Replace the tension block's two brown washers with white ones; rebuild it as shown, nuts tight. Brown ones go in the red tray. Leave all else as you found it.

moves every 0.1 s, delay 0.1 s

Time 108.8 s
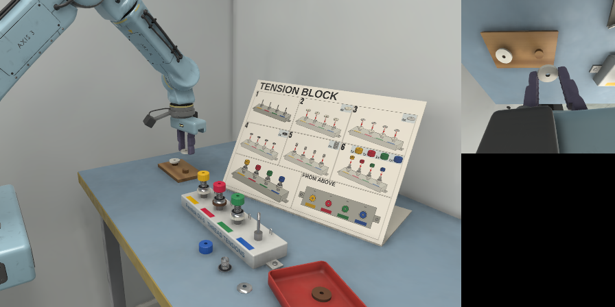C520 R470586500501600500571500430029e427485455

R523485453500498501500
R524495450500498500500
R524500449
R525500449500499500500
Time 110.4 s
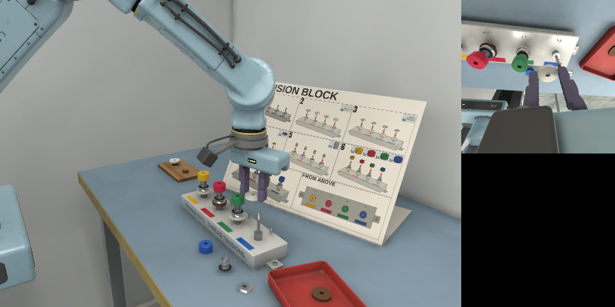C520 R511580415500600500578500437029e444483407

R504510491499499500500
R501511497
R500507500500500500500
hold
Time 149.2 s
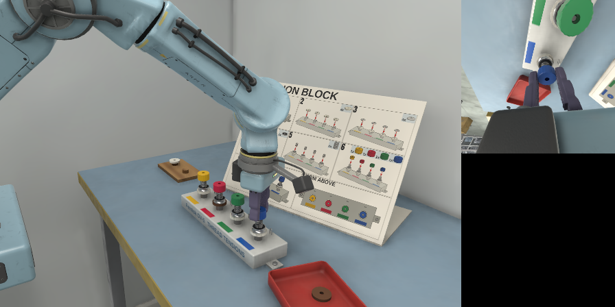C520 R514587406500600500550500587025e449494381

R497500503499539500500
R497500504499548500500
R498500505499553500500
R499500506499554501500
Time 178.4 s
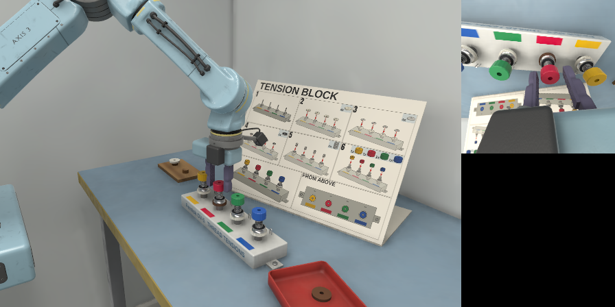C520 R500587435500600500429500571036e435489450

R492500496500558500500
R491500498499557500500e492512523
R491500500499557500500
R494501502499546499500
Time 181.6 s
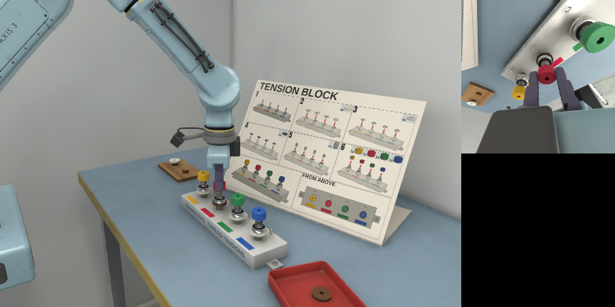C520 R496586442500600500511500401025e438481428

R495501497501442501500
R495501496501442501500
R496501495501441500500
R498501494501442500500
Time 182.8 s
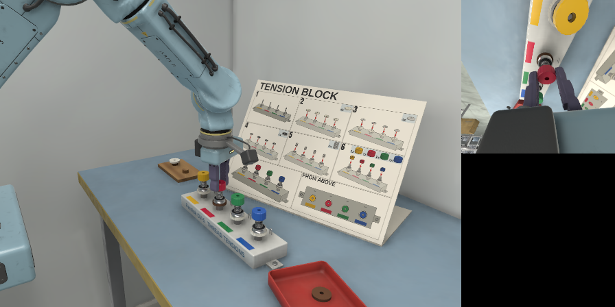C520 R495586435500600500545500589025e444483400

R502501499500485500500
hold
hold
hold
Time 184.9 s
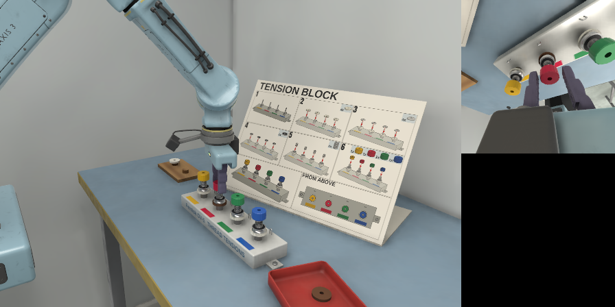C520 R496587443500600500517500402035e438481426

R508500497500557500500
R508500496500557500500
R506500494500557500500
R505501493499557500500
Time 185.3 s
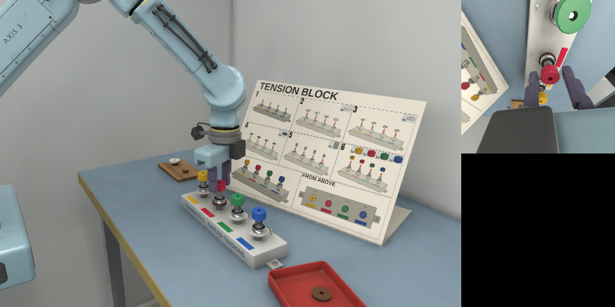C520 R500587442500600500434500424035e438483435

R503500491499558500500
R501500491500558500500
R499500491500557500500
R498500492499558500500
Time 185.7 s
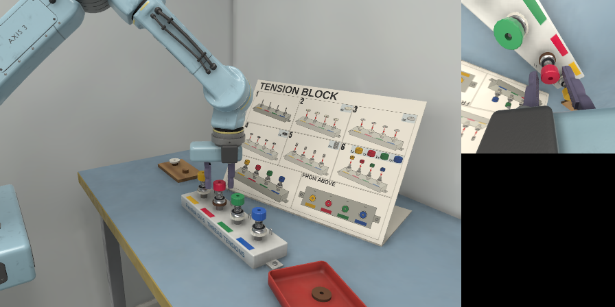C520 R501587438500600500400500502035e437486443

R496500493499559500500
R494500493500557499500
R493500494500557499500
R492500496499558500500
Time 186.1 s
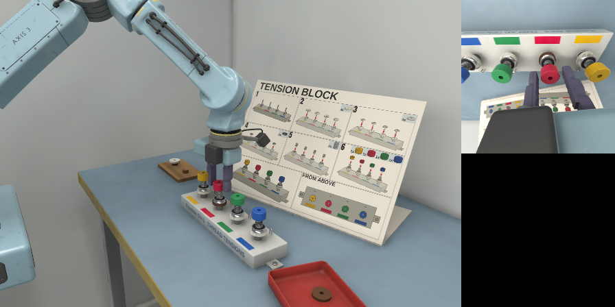C520 R499587435500600500437500578035e435490452

R491501499499558500500
R491500501500557500500
R493500502500546500500
R498500504499531500465
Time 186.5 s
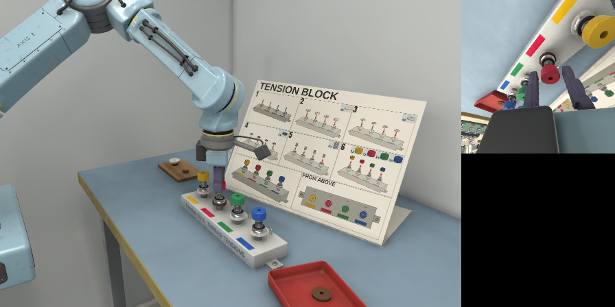C520 R496587434500600500520500598035e431496463

R500500504499517500500
hold
hold
R500500500
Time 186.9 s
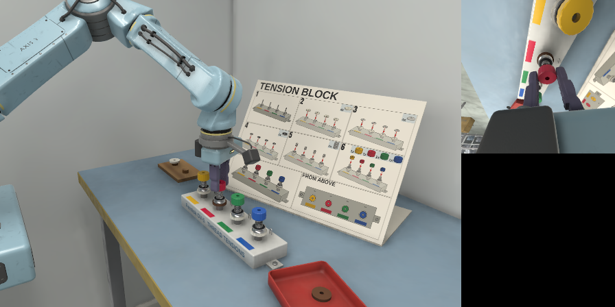C520 R495587436500600500548500588026e430500468

hold
hold
hold
R501500499500488500500
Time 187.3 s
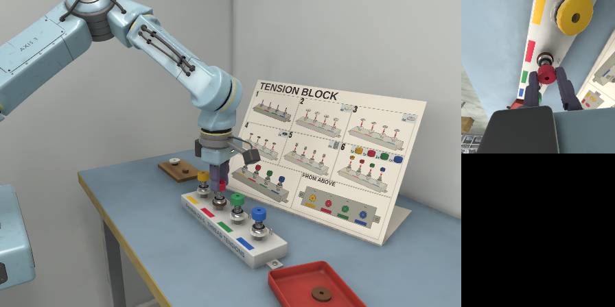C520 R495587436500600500548500588026e430500468

R502500499500474500500
R504500499501459500500
R505500500501448500500
R506500501501442501500
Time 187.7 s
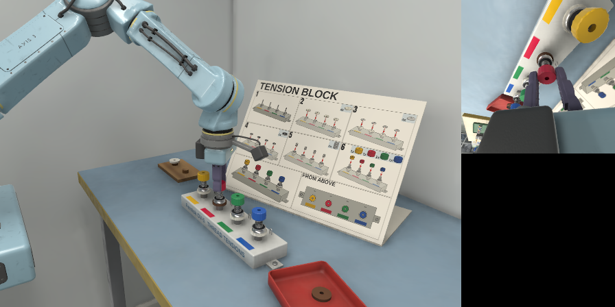C520 R496587435500600500514500599026e431496463

R505501502501441501500
R505501503501442501500
R504501504501443501500
R503501505501442501500
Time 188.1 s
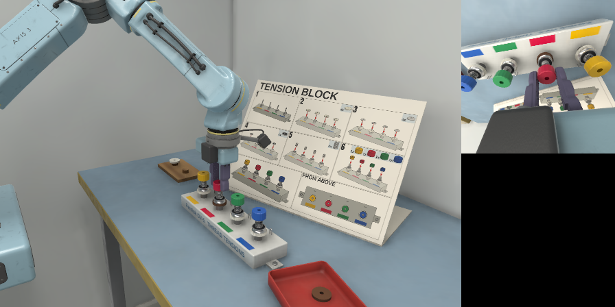C520 R499586436500600499433501574026e434490453

R502501505501442501500
R500501506501442501500
R499501505501442501500
R498501505500442501500
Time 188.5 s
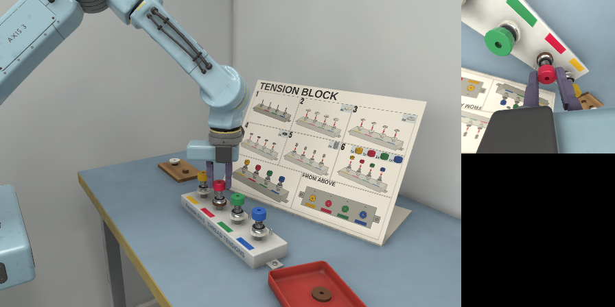C520 R500586439501600500400501496026e436485443

R497501504500443501500
R496501504500442501500
R495501503500441501500
R494501501500442501500
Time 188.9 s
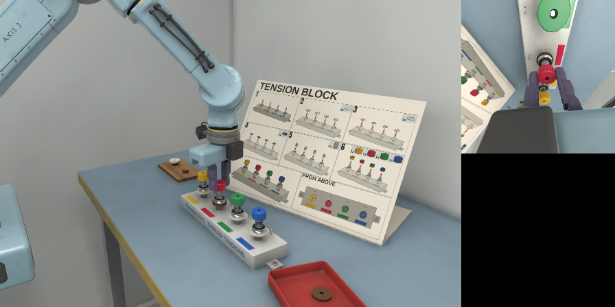C520 R499586441501600500439501421026e437482435

R494501500500442501500
R494501499500442501500
R494500498500442501500
R495500497500442501500
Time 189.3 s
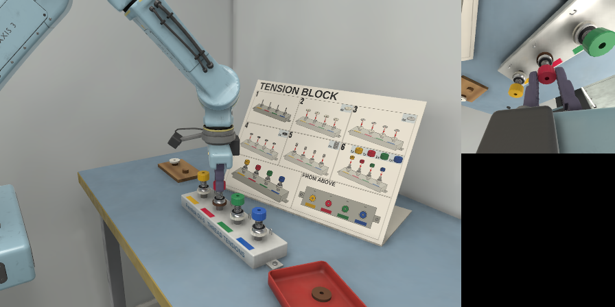C520 R496586442501600500522500402026e438480426

R496500496500441501500
R497500495501442500500
R498500494501442500500
R499500494501442501500
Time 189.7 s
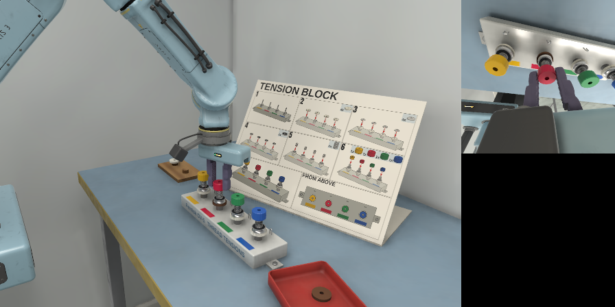C520 R494586440500600500589500455026e439480416

R500500494501442501500
R502500494501444501500
R503500495501444501500
R504500496501445501500
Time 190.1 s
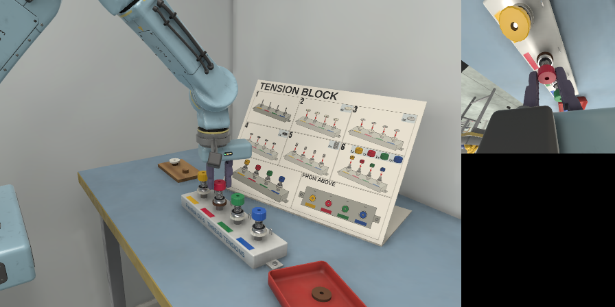C520 R494586437500600500592500539026e441481406

R504500496501446501500
R504500497501457500500
R503500499500471500500
R502499500500485500500
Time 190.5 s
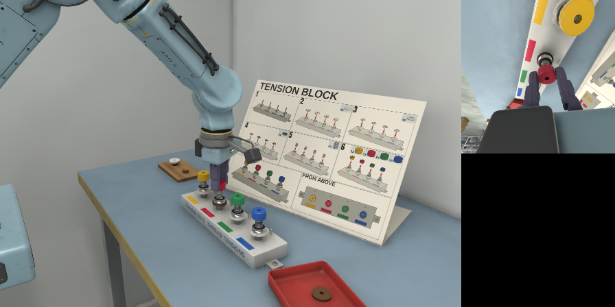C520 R496586435500600500539500592026e444484398

R501496500
hold
hold
hold
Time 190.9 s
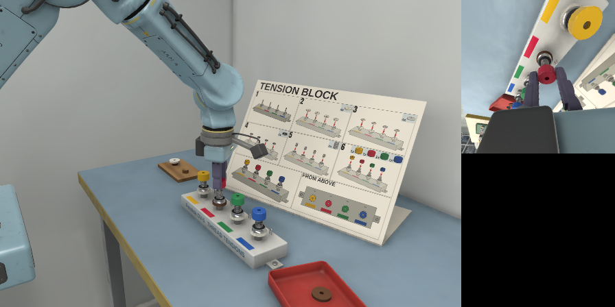C520 R496585435500600500527500596026e444484397

R500493500500502500500e497498497
R499486499500505500500e494494497
R498484497500511500500
R496487494500520500500
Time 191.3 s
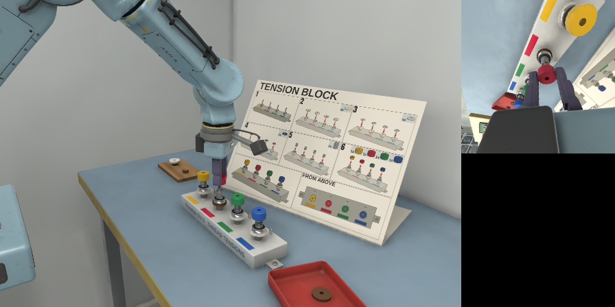C520 R496582435500600500530500595026e443483396

R492494486499533500500
R489500480499545500500
R487503477500553500500
R486504475500556500500
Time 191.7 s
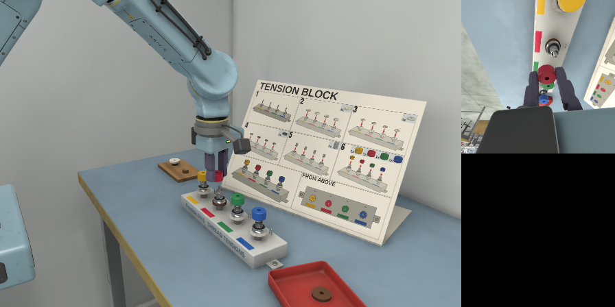C520 R493579429500600500570500571026e437478397

R486504475499556500500
R487506477499555500500
R491517484499553500500
R495530491500551500500
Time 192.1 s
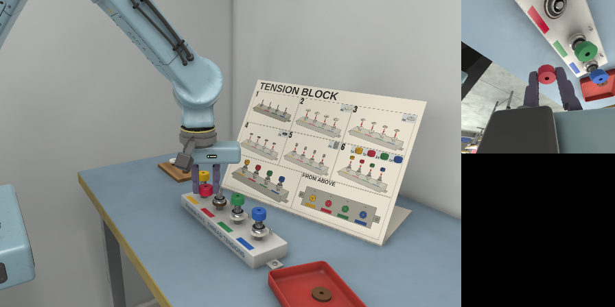C520 R487581419500600500600500495026e432473400

R499541498500548501500
R501544501499544500500
R502537502499533500500
R501526502499522500500
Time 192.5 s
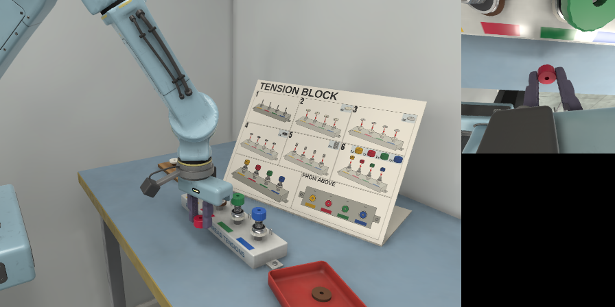C520 R486597417500600500571500430026e440480406

R501516501500511500500
R500511501500503500510
R500506500500500500509
hold
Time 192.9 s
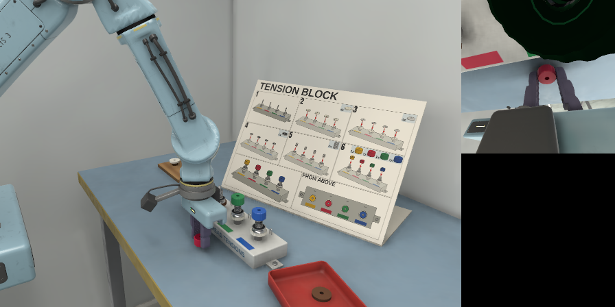C520 R487606417500600500555500417028e446485410

hold
hold
hold
R499493502
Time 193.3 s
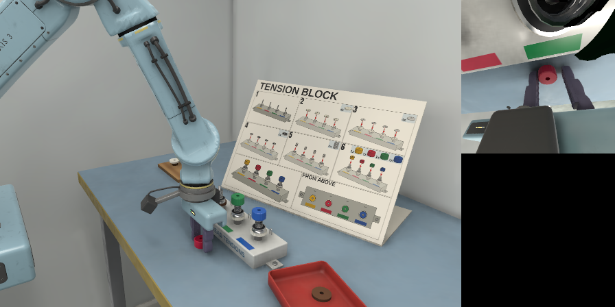C520 R487606417500600500555500417035e446485410

R498484503
R498475506500502500500
R499470511500504500500
R500474525500510500500
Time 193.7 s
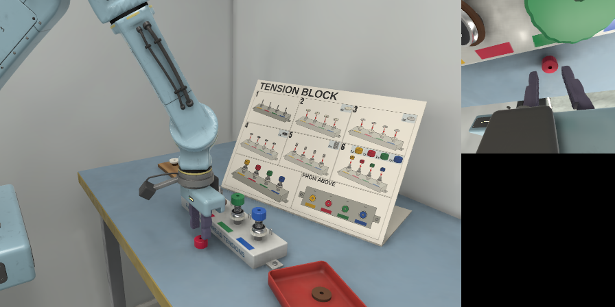C520 R486598419500600500554500416035e442481410

R500482537500516500500
R503488543500517500500
R506491539500515500500
R517496529500511500500
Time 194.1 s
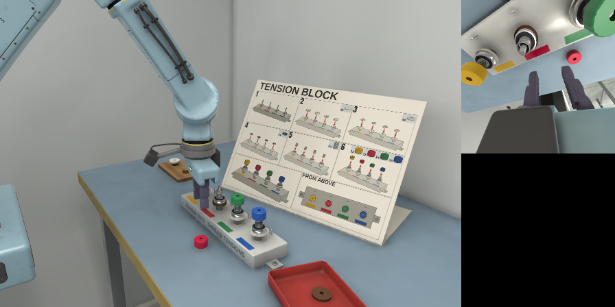C520 R486590435500600500534500406035e436477420

R525501519500505500500
R522504509
R512505504500500500500
R505504501
